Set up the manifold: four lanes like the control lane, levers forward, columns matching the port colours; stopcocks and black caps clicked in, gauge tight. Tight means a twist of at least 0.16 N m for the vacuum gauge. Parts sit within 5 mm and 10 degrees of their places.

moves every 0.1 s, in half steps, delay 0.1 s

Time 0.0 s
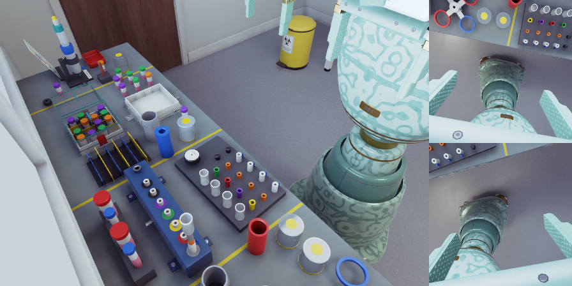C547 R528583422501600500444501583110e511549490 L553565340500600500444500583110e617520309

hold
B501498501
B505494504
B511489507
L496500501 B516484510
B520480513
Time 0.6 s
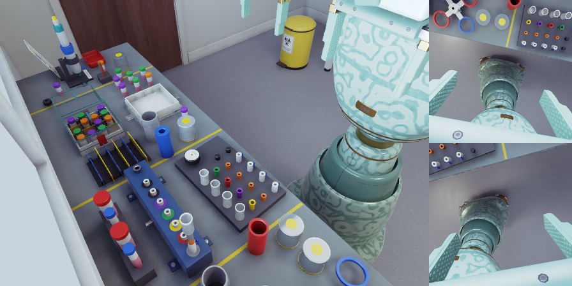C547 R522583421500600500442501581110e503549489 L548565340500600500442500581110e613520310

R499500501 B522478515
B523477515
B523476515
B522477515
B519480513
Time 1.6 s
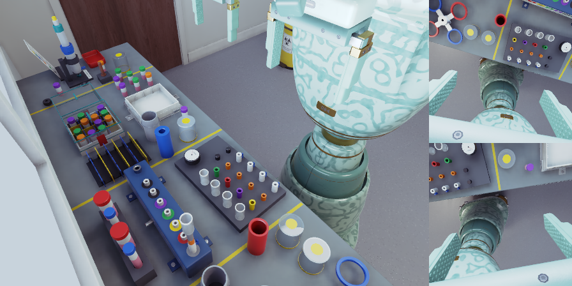C547 R498583416501600500436501577110e474549483 L530565338500600500436500577110e598520313

hold
hold
hold
hold
L506498497
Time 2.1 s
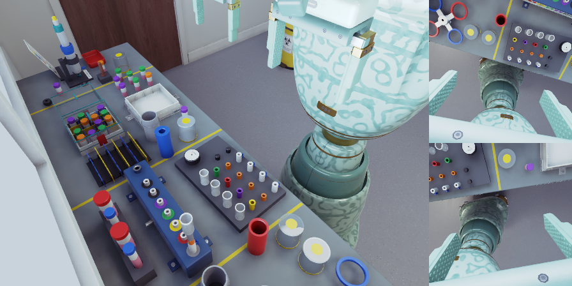C547 R498583416501600500436501577110e474549483 L531565338500600500436500577110e598520313

L523498475
L543500449
L557500430
L566498421
L569498419
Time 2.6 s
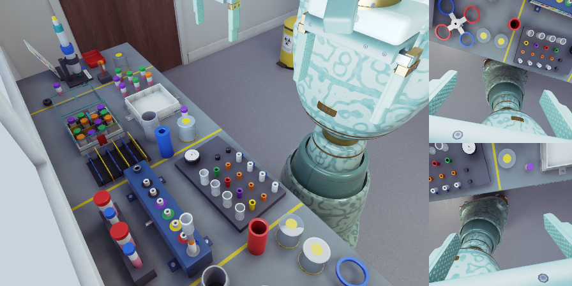C547 R498583416501600500436501577110e474549483 L542565323500600500436500577110e611523306

L567500420
L560500430e567510488
L550498442e554500498
L529498469
L509498492
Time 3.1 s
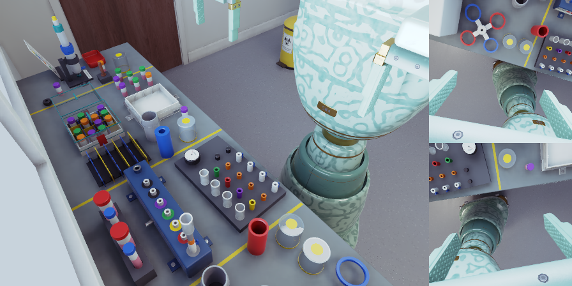C547 R498583416501600500436501577110e474549483 L556565307500600500436500577110e627526302

L500500500
hold
hold
R503500500
R504502499499502499500
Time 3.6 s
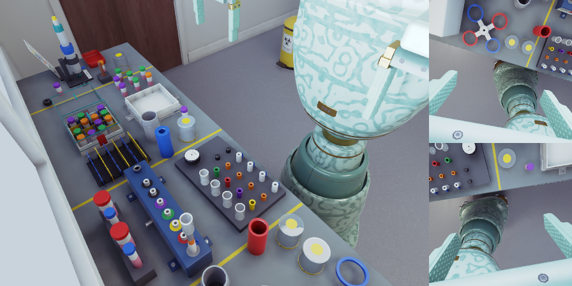C547 R498583416501600500436501577110e474549483 L556565307500600500436500577110e627526302

R509502494499504496500
R511504492497506494500e500500497
R516508487496508493500e501496496
R521508485496510490500e500498494
R527510482494514489500e499500496
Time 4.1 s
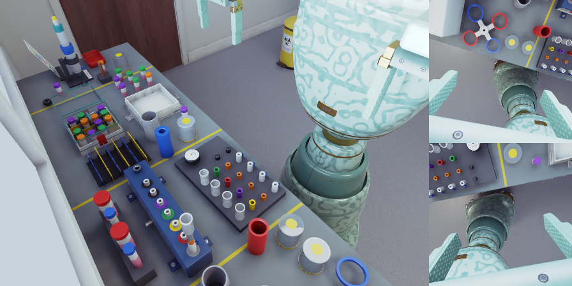C547 R501584414506600497440506580110e474549482 L556565307500600500436500577110e627525303

R533510479494516486500e499500493
R540510478496518482500e499500490
R545510475495522477500e499504493
R551508472496528473500e499504493
R557504472497532469500e497504489
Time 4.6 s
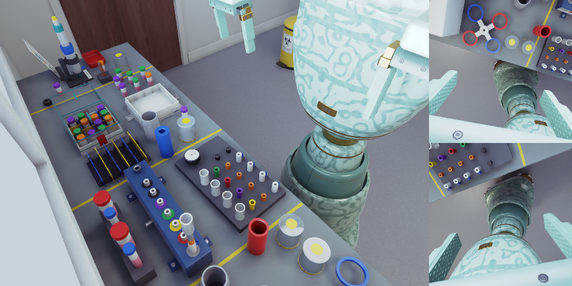C547 R513588407524597490461519590110e473549479 L556565307500600500436500577110e627526303

R565502469500534463500e496502490
R571498470503538458500e497502489
R574492467508544453500e497502489
R575484465513548451500e496502487
R577478464519552445500e496506487
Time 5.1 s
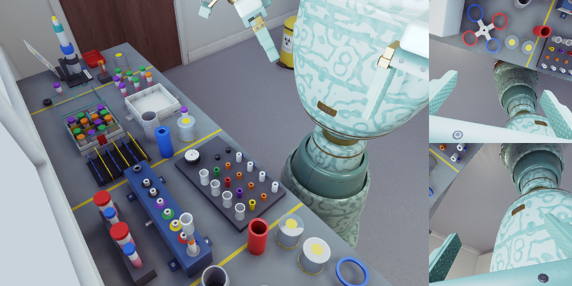C547 R530587398550584481501521598110e473550476 L556565307500600500436500577110e627526302

R577472461525556439500e496506487
R571464458532558435500e497502486
R560458455537560432500e497504489
R551456450545564428500e497504489
R539458445552564424500e497506486
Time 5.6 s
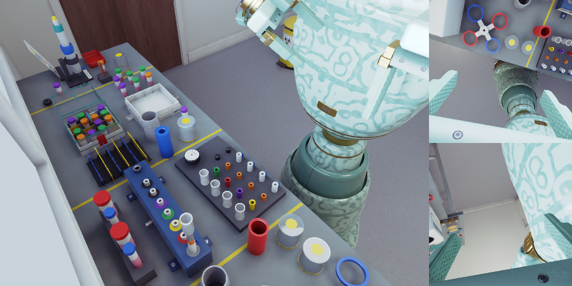C547 R549577385579550464555468577110e472550470 L556565307500600500436500577110e626526302

R525460439557564421500e496506487
R510464436562564420500
R496470433564564417500
R484478429564564414500
R472486426566564413500
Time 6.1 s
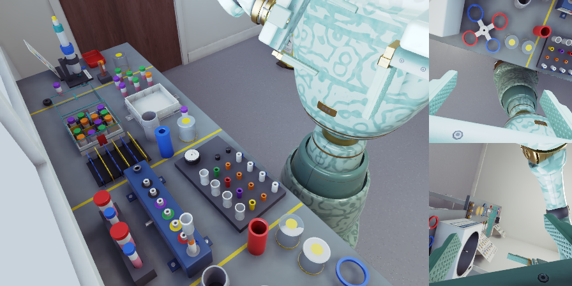C547 R551568367574518435529404506110e471551465 L556565307500600500436500577110e627526303

R462496430566564413500
R455508435564564411500
R451522442563564413500e500500469
R447538451562566417500e503492466
R447552466559566423500e505498465
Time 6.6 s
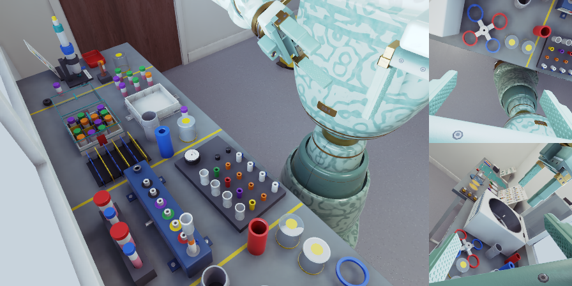C547 R539573350539519410440431460110e472551456 L556565307500600500436500577110e626526303

R448564481557566430500e503498469
R449572497553566437500e505496470
R453574512547566445500e507498468
R459576524546566452500
R462572532541564459500
